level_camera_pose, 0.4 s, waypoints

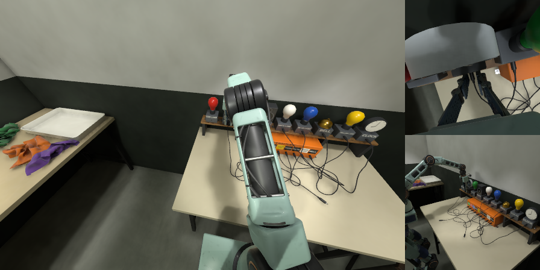R 167 529 686, 4 98 17, 98 0 -20, 22. Base. Camera 1511, 0 68 73, 100 0 0
R542632422504598517598500480022 B500500500

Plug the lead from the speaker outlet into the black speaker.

R542630421505598517597500475026
